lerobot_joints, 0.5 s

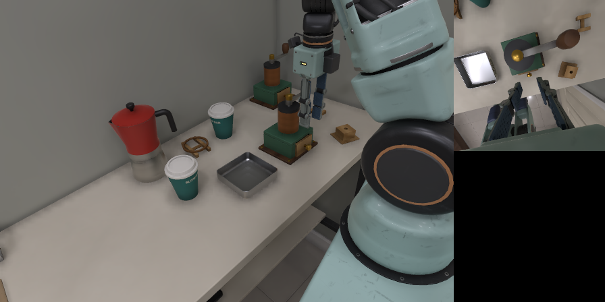R joints 7 28 -52 119 31 47 113, 295 -313 133, 1 0 -100, -19 -98 0, 40. Torso joints 407. Base. Camera 29 334 543, 53 -61 -59, -80 -60 -10
{"j1.pos": 6.7, "j2.pos": 27.8, "j3.pos": -52.0, "j4.pos": 119.2, "j5.pos": 31.1, "j6.pos": 46.9, "j7.pos": 113.5, "grip.pos": 29, "t1.pos": 407.3, "forward.pos": 0.0, "left.pos": 0.0, "turn_left.pos": 0.0}

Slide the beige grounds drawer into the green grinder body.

{"done": true}
